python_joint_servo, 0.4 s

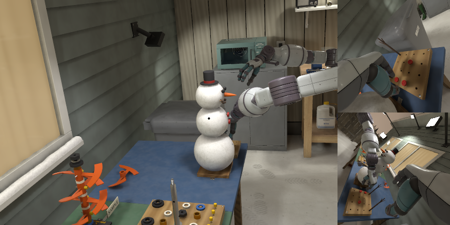R joints 51 67 -30 100 116 -45 -63, 719 -344 356, 46 32 -83, 33 80 49, 78, tips 21 9 153, 30 107 154, 6 107 154. L joints 96 20 -110 81 44 -40 44, 816 -53 87, 20 18 -96, -75 66 -3, 18, tips 21 -31 153, 23 -84 155, 8 -54 92. Torso joints 535. Base. Camera 484 1828 914, 31 -90 -32, -95 -30 -10
right.servo_j([0.881, 1.164, -0.525, 1.746, 2.030, -0.783, -1.099])
right.gripper.move(0.078)
right.move_thumb(0.021, 0.009, 0.153)
right.move_index(0.030, 0.107, 0.154)
right.move_middle(0.006, 0.107, 0.154)
left.servo_j([1.679, 0.349, -1.927, 1.416, 0.763, -0.705, 0.768])
left.gripper.move(0.018)
left.move_thumb(0.021, -0.031, 0.153)
left.move_index(0.023, -0.084, 0.155)
left.move_middle(0.008, -0.054, 0.092)
torso.move(0.535)
base.move(0.000, 0.000, 0.000)

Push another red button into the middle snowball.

right.servo_j([0.879, 1.164, -0.523, 1.744, 2.034, -0.783, -1.102])
right.move_thumb(0.021, 0.008, 0.153)
right.move_middle(0.006, 0.106, 0.154)
left.servo_j([1.645, 0.313, -1.930, 1.324, 0.840, -0.667, 0.709])
left.move_thumb(0.021, -0.032, 0.153)
left.move_index(0.022, -0.085, 0.155)
left.move_middle(0.008, -0.054, 0.093)
